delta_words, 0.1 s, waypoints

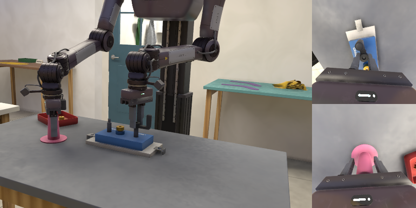R -355 328 983, 0 100 0, -40 0 92, 60. L -54 273 934, 0 100 0, -63 0 -78, 24. Base. Camera 362, 1 21 98, 100 -5 0

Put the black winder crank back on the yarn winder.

R down 1 tipaway 0 L up 3 near 1 tipaway 0 close 24 B500500500
